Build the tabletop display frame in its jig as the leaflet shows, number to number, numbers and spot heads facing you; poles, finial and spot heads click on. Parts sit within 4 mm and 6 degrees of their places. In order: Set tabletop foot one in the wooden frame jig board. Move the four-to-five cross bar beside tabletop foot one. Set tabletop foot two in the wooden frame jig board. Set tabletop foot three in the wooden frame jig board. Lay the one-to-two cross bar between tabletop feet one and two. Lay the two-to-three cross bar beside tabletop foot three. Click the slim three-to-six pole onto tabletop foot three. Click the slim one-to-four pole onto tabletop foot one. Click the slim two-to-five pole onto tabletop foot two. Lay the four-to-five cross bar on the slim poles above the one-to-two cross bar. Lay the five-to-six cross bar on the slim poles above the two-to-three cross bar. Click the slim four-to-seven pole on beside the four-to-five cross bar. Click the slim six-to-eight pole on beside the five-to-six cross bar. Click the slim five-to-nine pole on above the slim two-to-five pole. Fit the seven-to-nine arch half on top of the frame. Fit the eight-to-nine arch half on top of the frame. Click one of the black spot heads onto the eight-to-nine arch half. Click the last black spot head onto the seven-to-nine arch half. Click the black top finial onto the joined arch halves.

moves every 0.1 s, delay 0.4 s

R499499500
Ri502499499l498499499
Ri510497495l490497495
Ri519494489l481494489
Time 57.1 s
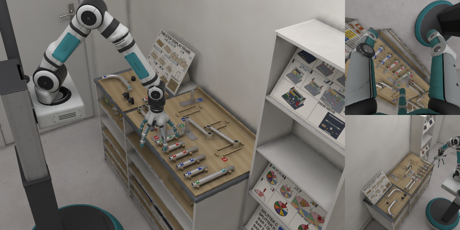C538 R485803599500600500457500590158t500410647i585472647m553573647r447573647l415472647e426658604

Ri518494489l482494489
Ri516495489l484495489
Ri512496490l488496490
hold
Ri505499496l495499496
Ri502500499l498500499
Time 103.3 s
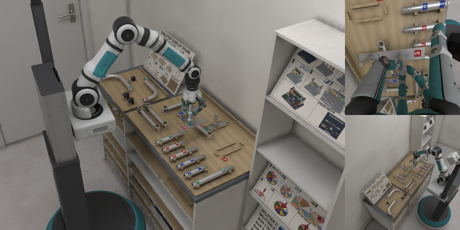C538 R534824671505600496413506548015t500486645i596469643m510512646r490513647l410471645e454702651

R547527484499500497500
R545526485499500497500m480477479r521476478
R536525488499500497500
R526522491
R514518495
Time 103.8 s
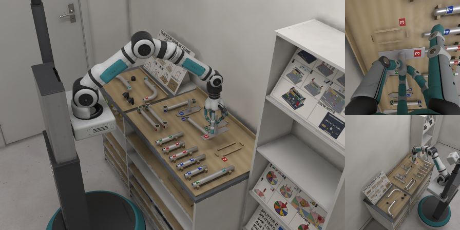C538 R562834662508599493413511549015t500486645i595469643m510512646r490513647l411471645e473722650

R505513499
R500506500
hold
hold
hold
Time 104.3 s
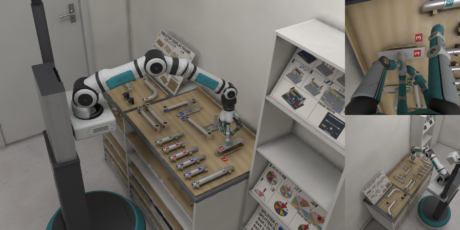C538 R577846657510599491414513549015t500486645i595469643m509512646r490513647l411471645e481737649

hold
R499498501
hold
hold
hold
R499501500499499501500
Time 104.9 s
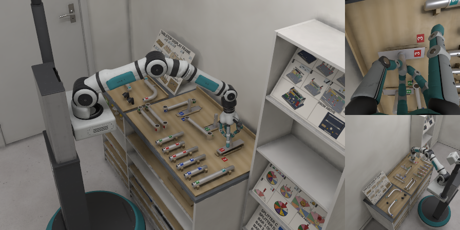C538 R578848658511599492414513549015t500486645i595469643m509512646r490513647l411471645e481738649

R499503500499498503500
R499504499499498503500
R499503499
R497501500t500528479m479477478r522477477
R497498500501500500500
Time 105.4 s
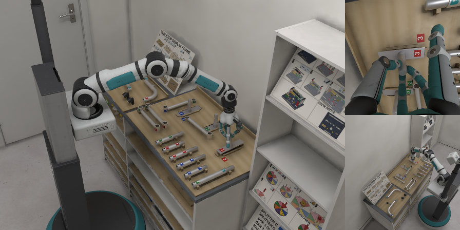C538 R577850658509599491413512547015t500486645i595469643m509512646r490513647l411471645e482741649

R499499497505500502500
R501501493508500504500
R503503492508500505500
R503503494506500505500
R504502498502500504500
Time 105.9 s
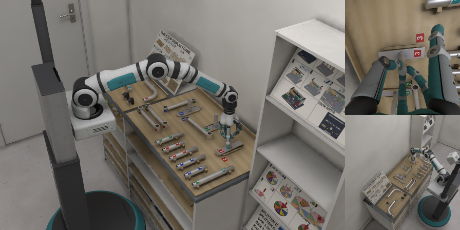C538 R577851658506600493412509547015t500486645i595469643m509513646r490513647l411471645e483742648

R503502500499500504500
R501501501
R500500500
hold
hold
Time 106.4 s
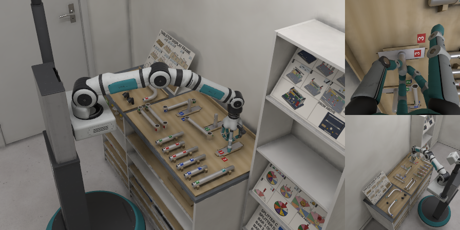C538 R579853656497600500412497547015t500486645i595469643m509513646r490513647l411471645e486753645

R499500500t500522485i504499497m483482485r517481484
R499499500t500508496i501500499m494493496r506493496
Rt500499500i501500500m500501500r500501500
hold
R499497500t500500499m500501499r500501499
R499494500t500500499r500500499
R499487500t500497499i504499498m502503499r498502499l496499498
R498480501500501500500t500492500i508497495m504506499r496506499l489496494
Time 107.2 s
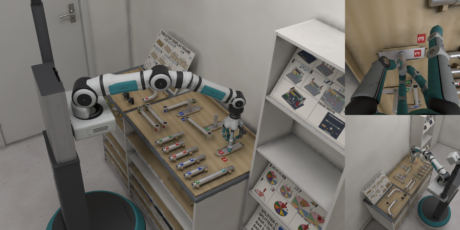C538 R579853656497600500412497547017t500485646i593470645m510513647r489514647l411471645e486755645

R492477508500506500500t500487501i512496491m507510499r494508500l487495492
R485479515499512500500t500487501i508497494m507510500r494509500l487495492
R479487521499520500500t500489501i507498495m506509501r494508501l488496491
R477495525499526500500t500494501i507498494l489497492
R478500524499529499500i505499496
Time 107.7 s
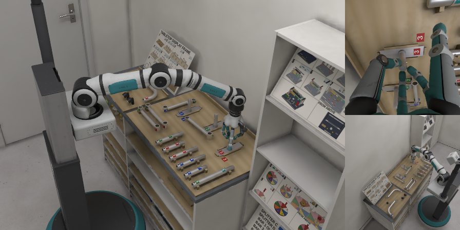C538 R579848656497600500413497548028t500479645i599468640m513518646r487518646l405469642e485748646

R479502522499529499500m501501500r499502500l495498496
R480503520500529500500i503499497
R481503520500530500500
R482503519500530500500i502499498
R482503519500529499500
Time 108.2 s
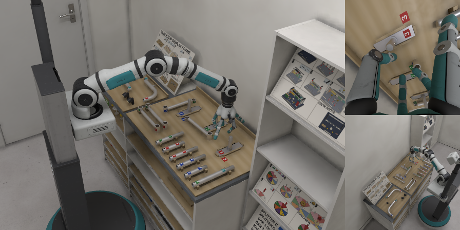C538 R570844667498600499437499577051t500466647i609465633m520528647r480527647l390464631e480736651

R482503518499529499500l498500498
R482503518499529500500
R482503518500530500500
R482503519500530499500l497499497
R481503519500529499500
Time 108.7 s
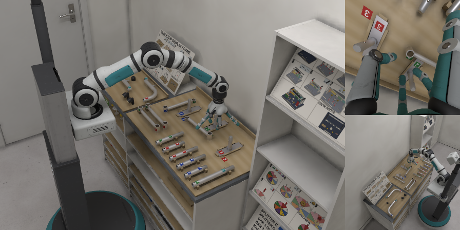C538 R560846678499600500487500599053t500466647i613463629m520528646r480528647l389464631e476730656

R480503520500529500500
R479505521500529500500l498499498
R478507523500529499500
R480509522501525499500
R482511519501519500500
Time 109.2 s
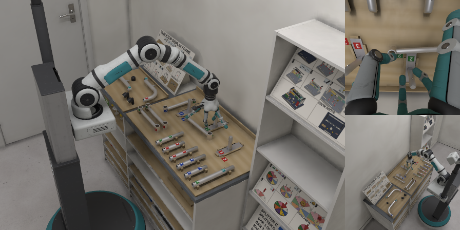C538 R550848688500600499541501591053t500466647i613463629m520528646r480528647l389464631e472725661

R488512511500511500500
R495512504
R498507500
R499502499501500500500
hold
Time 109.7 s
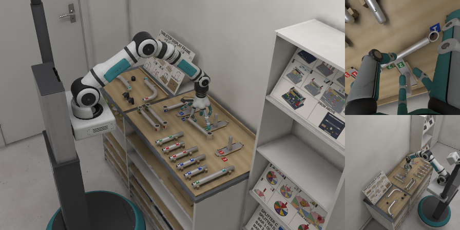C538 R538853700500600499580500560053t500466647i613463629m520528646r480528647l387463629e468724668

hold
hold
hold
hold
R500499498
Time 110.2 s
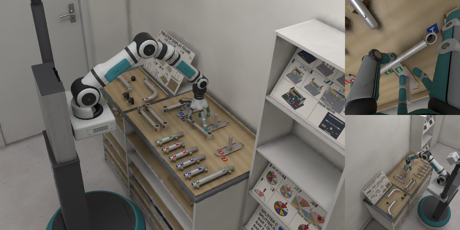C538 R538856701501600500581500559053t500466647i613463629m520528646r480528647l387463629e469725669

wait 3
R499509499t500504500m498497500r502497500
R499518498500500501500t500506500m497496500r503496500
R499521498r503496500
R500518499t500506500m497496500r503496500
R499513499t500506500m497496500r503496500
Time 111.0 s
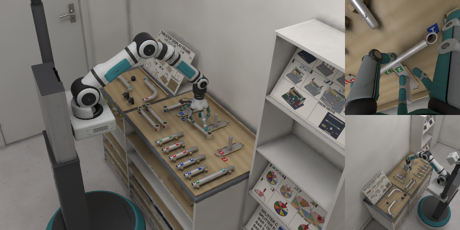C538 R538857701501600500581500559053t500466647i613463629m520528646r480528647l387463629e469725669

R499509499t500506500m497496500r503496500
Rt500506500m497496500r503496500
Rt500506500m497496500r503496500
Rt500506500m497496500r503496500
Rt500506500m497496500r503496500
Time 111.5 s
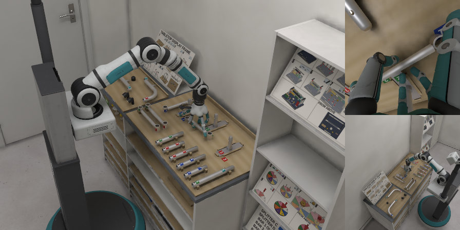C538 R538866700499600499581501559037t500475647i613463629m516522647r484522647l387463629e472732670

Rt500506500m497496500r503495500
Rt500501500m497496500r503495500
Rt500500499r501499500
Rt500515492i498501501m493491494r507490494l502501502
Rt500527482i496501504m488483487r513482486l504502504
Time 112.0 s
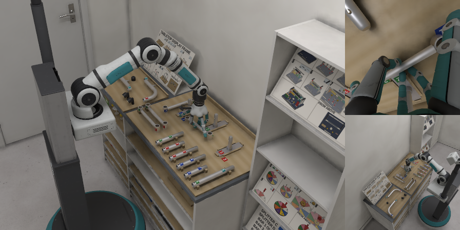C538 R538867701500600500581501559023t500483647i613463629m512517647r488517647l387463629e472732670

Rt500535473i494502505m484476480r517476479l507502506
Rt500532474i494502505m487476481r514475480l507502506
Ri494502505l507502505
Rt500531475i494502505m489476482r511475482l506502505
Ri494502504m489475482l506502505
R500498499i494502504m490475482r510475482l506502504
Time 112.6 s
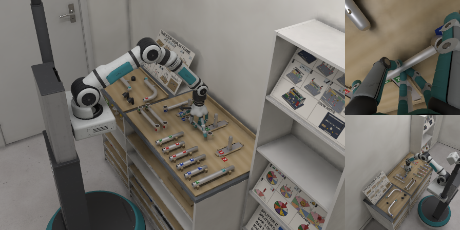C538 R538867701500600500581501559014t500487646i609465633m507514645r493514645l392465633e472732670

R500493499i494502504r510474482l504501502
R500488499500501500500i493502504r509474482l502501501
R500482501500507500500i493502504l504501502
R501478503500515500500m491474482l506502503
R502480505500523500500i496502502r509474482
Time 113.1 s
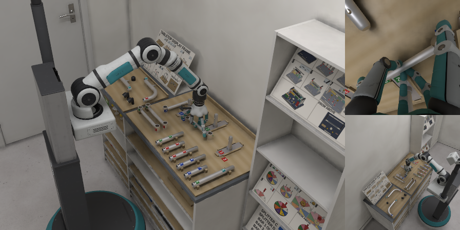C538 R538867701500600500581501559014t500487646i600468640m507514645r493514645l401468640e472732670

R504484506500529499500i497501502m492474482r508474482l505502502
R504487507500532500500i497501501l504501502
R504488507501532500500
R503490507501532500500
R503490506500532500500m493474482r507473482
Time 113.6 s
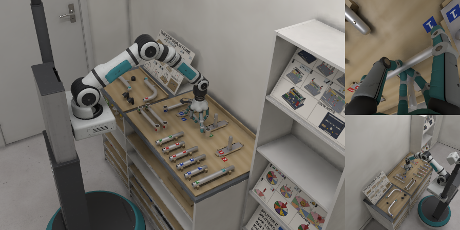C538 R539858702500600500593500536014t500487646i592470644m507514645r493514645l407470643e470727670

R504490507500532500500
R503491507500532500500
R503491507500532500500m494474483r506473483
R503490507500532499500
R502490507500532499500
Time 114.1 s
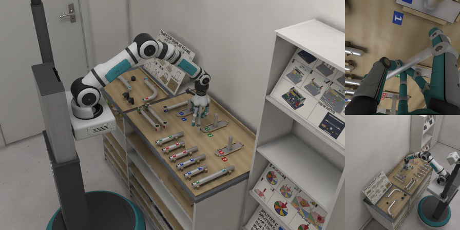C538 R541852707500600500597500477014t500487646i589471645m507514645r493514645l410471645e469727671

R502490507500532500500
R503490506501532500500m495474483r505473483
R503491506501532500500
R502490507500532500500
R502490507500532500500t500532475m496474484r504473483
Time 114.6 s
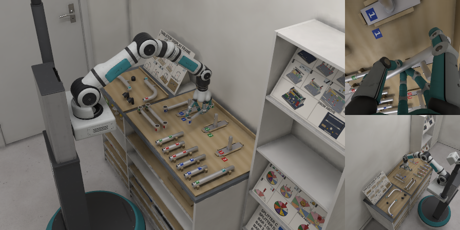C538 R542848711500600500571500430014t500486646i589471645m507514645r493514645l411471645e468727672

R502490506500532500500
R502490506500532500500
R501490507500532500500m497474484r503473484
R501491507500532500500
R502491507501532500500
